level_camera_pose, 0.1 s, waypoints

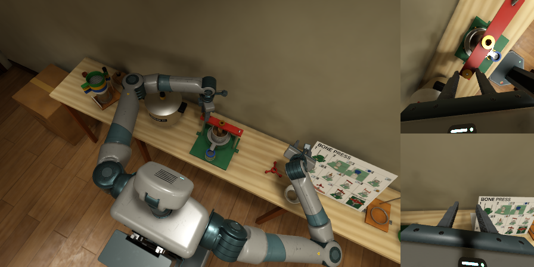R 553 1064 485, 49 57 66, 81 0 -59, 53. L 80 1156 706, 0 100 0, 25 0 -97, 50. Base. Camera 1411, 4 89 45, 100 -5 0
R638766371549557566581500441053 L520789427500600500525500403050 B500500500

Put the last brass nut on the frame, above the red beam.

R638766371548557567581500441053 L520777427499600500526500403050
